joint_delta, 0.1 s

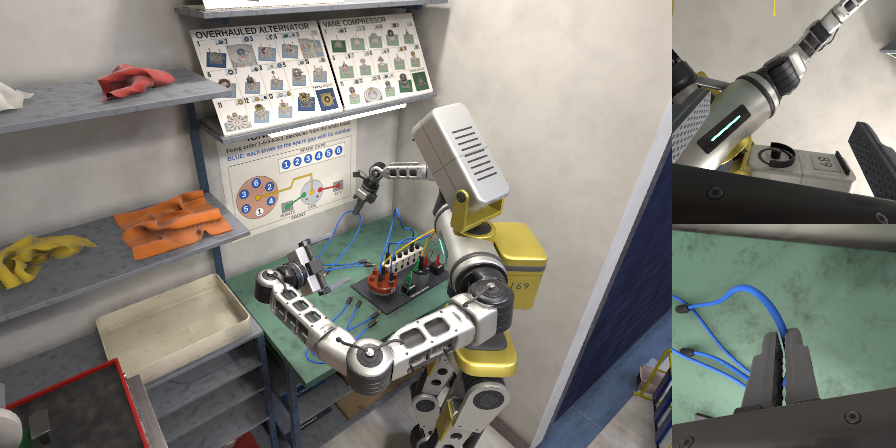R joints 101 106 -109 88 -87 58 12, 334 -627 176, 40 -4 -92, -49 -86 -17, 5. L joints 82 33 -76 77 -16 92 -130, 387 37 412, -69 -71 -13, 41 -53 74, 110. Torso joints 477. Base. Camera 342 911 1043, 4 -86 -52, -100 -5 -1

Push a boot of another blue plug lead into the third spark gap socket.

R493538479475495486497496 L499500500500499500499500 T501 B500500500
